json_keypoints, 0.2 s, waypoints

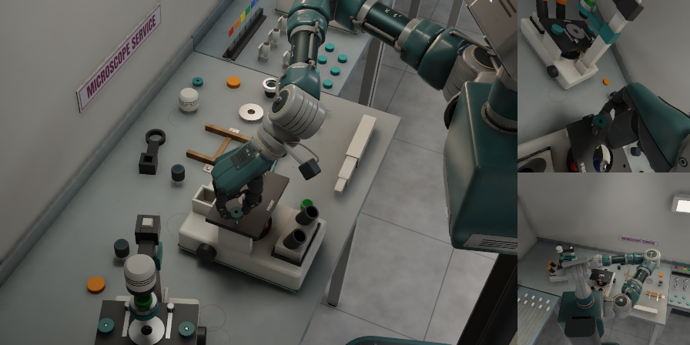R 456 16 165, 1 -1 -100, 89 45 1, 9, tips 16 29 124, 16 62 125, 7 45 63, -10 43 56, -22 42 51. Base. Camera 385 862 1186, 3 -68 -73, -99 -9 5
{"arm": {"points": [454.9, 17.5, 284.9, 443.6, 9.8, 164.8, 469.3, 22.8, 165.0], "thumb": [16.4, 29.4, 124.1], "index": [16.4, 61.7, 125.5], "middle": [6.5, 44.8, 62.7], "ring": [-10.0, 42.8, 55.6], "little": [-22.0, 42.0, 50.5]}, "base": [0.0, 0.0, 0.000]}

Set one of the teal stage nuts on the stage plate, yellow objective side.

{"arm": {"points": [455.1, 17.2, 281.5, 447.8, 11.5, 161.5, 465.6, 20.5, 161.6], "thumb": [18.2, 47.2, 118.3], "index": [18.1, 45.3, 119.4], "middle": [6.5, 45.0, 63.3], "ring": [-10.1, 43.0, 55.5], "little": [-21.7, 42.1, 50.4]}, "base": [0.0, -0.1, 0.000]}
